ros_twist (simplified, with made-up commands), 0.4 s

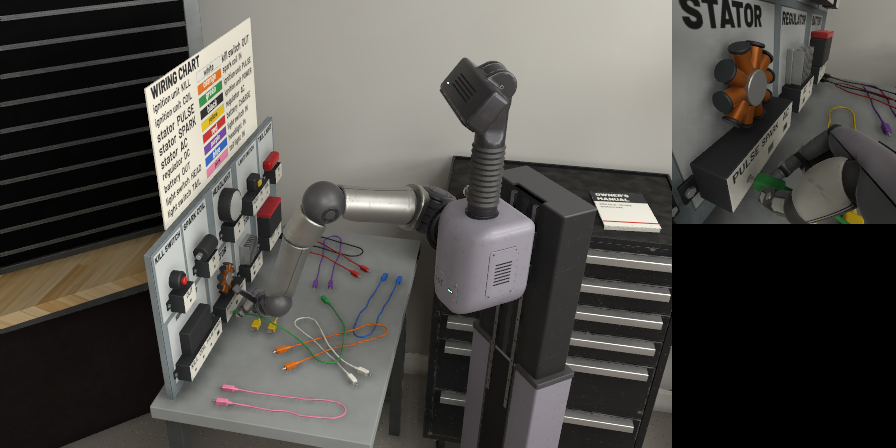R 481 -379 56, 56 -41 -71, -60 -80 -1, 2, tips 13 28 104, 13 48 105, 5 38 52, -9 37 47. Base. Camera 836 1043 1122, -35 -80 -49, -91 40 -1

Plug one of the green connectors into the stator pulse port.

twist: {linear: {x: 0.009, y: 0.001, z: -0.002}, angular: {x: 0.01, y: 0.01, z: -0.10}}
gripper: {position: 0.000}
thumb: {thumb_x: 0.006, thumb_y: 0.041, thumb_z: -0.031}
index: {index_x: 0.011, index_y: -0.041, index_z: -0.036}
middle: {middle_x: 0.000, middle_y: 0.000, middle_z: 0.003}
ring: {ring_x: 0.000, ring_y: -0.003, ring_z: 0.003}
cmd_vel: {linear: {x: 0.000, y: 0.000}, angular: {z: 0.000}}
